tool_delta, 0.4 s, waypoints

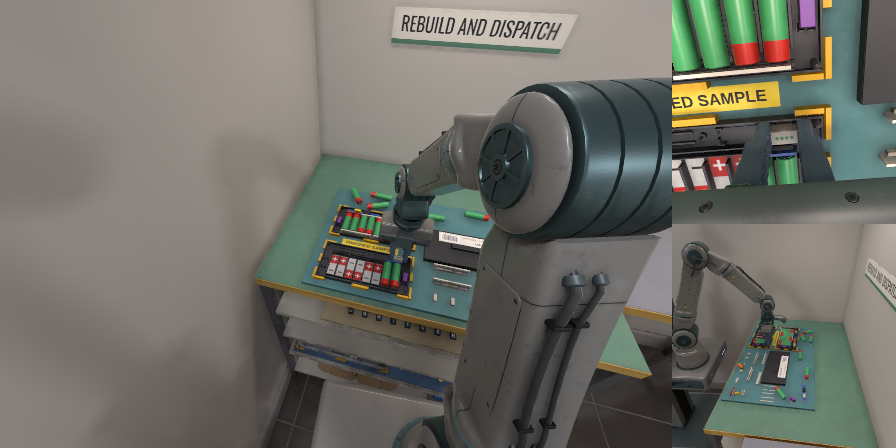R 156 551 430, 0 100 -1, 97 0 -26, 21. Base. Camera 585, 0 72 70, 100 0 0

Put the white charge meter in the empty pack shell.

R499500500500500500515
